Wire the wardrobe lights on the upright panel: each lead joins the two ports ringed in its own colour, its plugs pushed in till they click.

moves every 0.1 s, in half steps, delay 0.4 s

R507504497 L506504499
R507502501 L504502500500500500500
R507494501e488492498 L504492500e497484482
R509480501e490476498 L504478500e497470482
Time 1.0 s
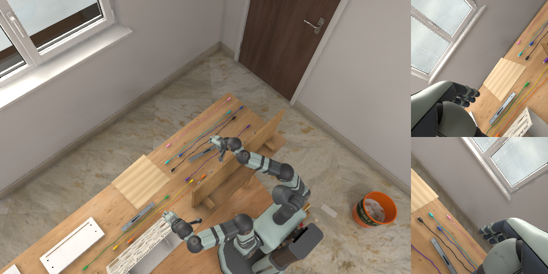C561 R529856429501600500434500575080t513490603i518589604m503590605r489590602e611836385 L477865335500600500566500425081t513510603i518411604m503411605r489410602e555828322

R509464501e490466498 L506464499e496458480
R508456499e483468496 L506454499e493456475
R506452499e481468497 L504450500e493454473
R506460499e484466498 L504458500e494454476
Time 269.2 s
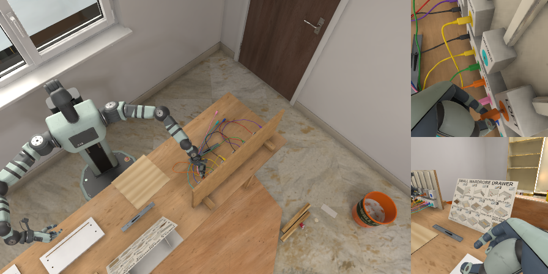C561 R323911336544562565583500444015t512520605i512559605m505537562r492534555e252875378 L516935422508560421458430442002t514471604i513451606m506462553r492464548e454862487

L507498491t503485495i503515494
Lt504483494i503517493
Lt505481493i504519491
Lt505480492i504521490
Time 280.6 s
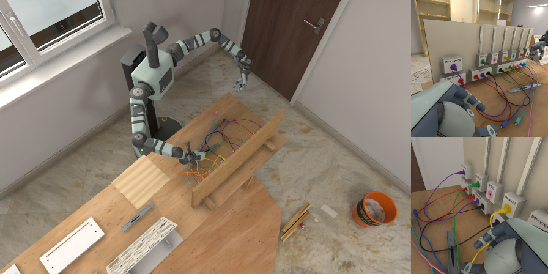C561 R514932463496578563597519483015t512520605i512559605m505537562r492534555e428877451 L575920580433561458447500585015t513480604i513441605m506463562r492466555e532864650

R553534623493524483500e566512528
R537524621498524481500e560512529
R523518619505524481500e559508531
R510508609509524481500e553508532
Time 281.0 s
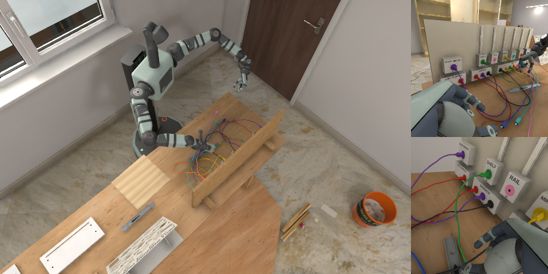C561 R531946483503587550593515467015t512520605i512559605m505537562r492534555e442878455 L575920581433561458447500585015t513480604i513441605m506463562r492466555e532865650

R499502598512522482500e546510530
R491500585513520484500e540508528
R487498566512518486500e534506523
R485496552511514489500e525506518
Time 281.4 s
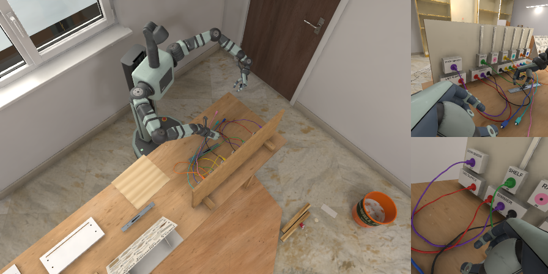C561 R539950509523585548587504451015t512520605i512559605m505537562r492534555e454880461 L575920581433561458447500585015t513480604i513441605m506463562r492466555e532864650

R487496536509510492500e516506513
R491498519e511502511
R494498507502502499500e505500502
Re503498501
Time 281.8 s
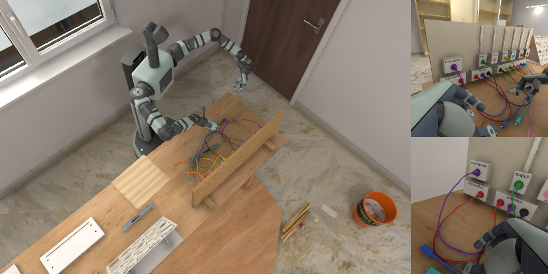C561 R538950525538577551580500440015t512520605i512559605m505537562r492534555e461881467 L575920581433561458447500585015t513480604i513441605m506463562r492466555e532864650

hold
hold
hold
hold
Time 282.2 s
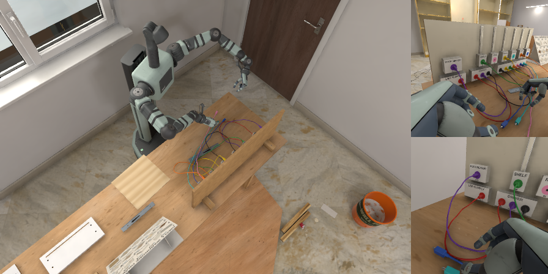C561 R537950529542575552578500437015t512520605i512559605m505537562r492534555e462882468 L575920581433561458447500585015t513480604i513441605m506463562r492466555e532864650

hold
R497498497
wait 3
R503522507502498499500t501502500i501498500
R508546518502496499500t501507499i501493499
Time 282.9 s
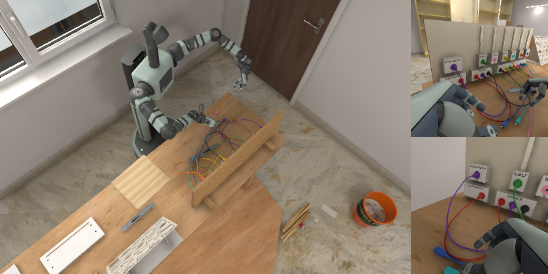C561 R537950529542575552578500437015t512520605i512559605m505537562r492534555e462881468 L575920581433561458447500585015t513480604i513441605m506463562r492466555e532864650

R510562524500494500500t500502500i500498500
R512562523499494498500t500505499i500495499
R510552518499494498500t500498500i500502500
R505540511500496500500t500500501i500499500
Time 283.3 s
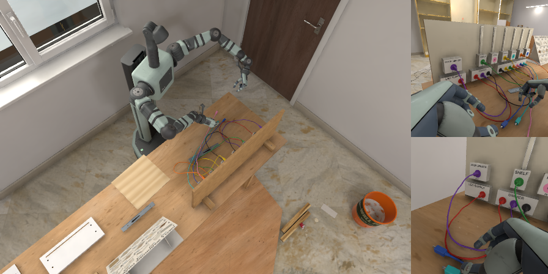C561 R538954531541574553578501438012t513522604i513557605m505537562r492534555e464884469 L575920581433561458447500585015t513480604i513441605m506463562r492466555e532864650

R502524506500498500500t500502501i500497501
R500518504t500504500i500497500
Rt500506500i500495500
Rt499506500i500494500
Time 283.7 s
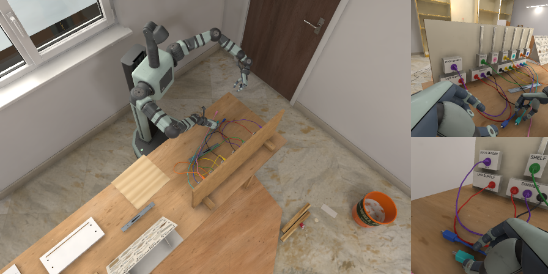C561 R541966535539574554581500441010t513524604i513555605m505537562r492534555e468890475 L575920581433561458447500585015t513480604i513441605m506463562r492466555e532864650

hold
Rt498503500i500497500
R497502499t499508497i501493497
R497490499t500515494i502488494m500500497r500500498
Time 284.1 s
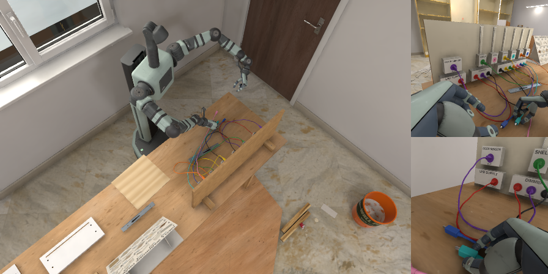C561 R541967536539574554581500441004t514527605i513551606m505537562r492534555e468892476 L575920581433561458447500584015t513480604i513441605m506463562r492466555e532864650

R497472497t500519492i503483493
R496442491t501515494i503486494r500500497e489470479
R490420482t500509497i501491497m500500497e480456469
R485402465t500506498i501492497r500500498e468438457
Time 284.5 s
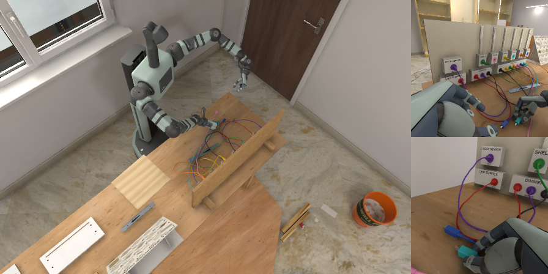C561 R541967535539574554581500441001t514529605i513549605m505537562r492534555e468891476 L575920581433561458447500585015t513480604i513441605m506463562r492466555e532864650

R481394445m500500497r500500498e454430452
R476400423t501507498r500500498
R471412408503502501500t501508498i501493498m500500497r500500498
R467432399509514501500
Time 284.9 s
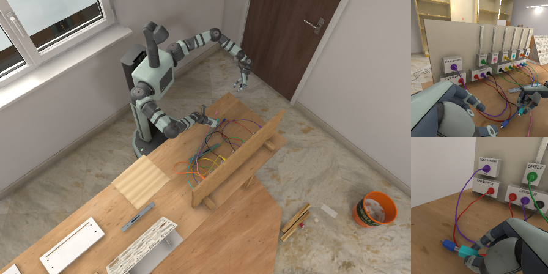C561 R540952532539574554581500441001t513529604i513550605m506537558r492534552e464882469 L575920581433561458447500585015t513480604i513441605m506463562r492466555e532864650

R467446397516530502500
R469464402521542504500m500500499r500501499
R473474412524548505500e446494482
R476484419526550504500e460500487
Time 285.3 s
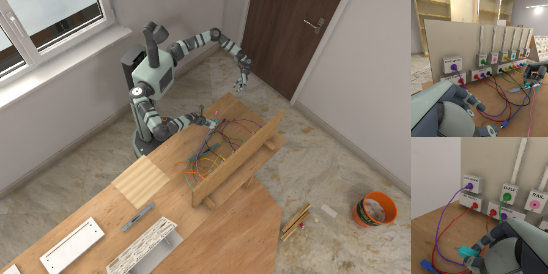C561 R535934513542573554578502438002t513529604i513550605m506537555r492534550e448869458 L575920581433561458447500585015t513480604i513441605m506463562r492466555e532864650

R478490423526552504500
R478492424525552502500r500501499
R480494428525552502500
R483498431526552504500
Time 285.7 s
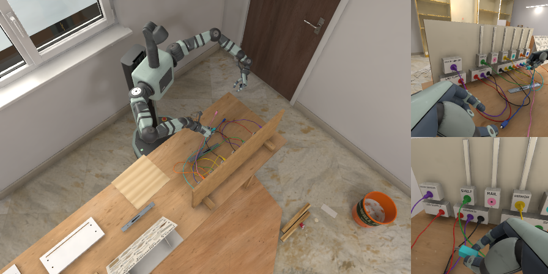C561 R529928494557566550554516417002t514529604i513550605m506537554r492535549e436867454 L575920581433561458447500584015t513480604i513441605m506463562r492466555e532865650

R486500432526552504500i501491497
R488502436528550503500t501507498i501492498
R488502436528552503500
R490504437526552504500
